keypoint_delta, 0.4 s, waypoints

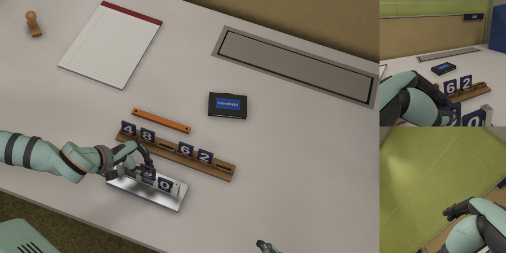R 164 815 237, -82 -16 55, 57 -28 77, 81, tips 13 -10 103, 18 89 104, 3 90 105. L -11 1063 553, 65 74 -18, -36 9 -93, 1, tips 13 -30 104, 17 -45 106, 4 -44 105. Camera 1168, 7 84 53, 100 -8 0

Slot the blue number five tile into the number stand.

R500500500501500501501500501 L500507500502498504499499496t501490497i500506498m500503498
